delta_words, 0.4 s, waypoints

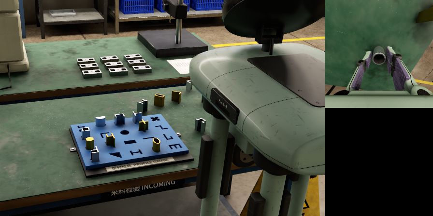R 380 818 1603, 0 100 0, 83 0 56, 38. Base. Camera 851, 2 44 90, 100 -4 0

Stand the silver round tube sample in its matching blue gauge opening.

R right 0 tipaway 0 close 17 B500500500
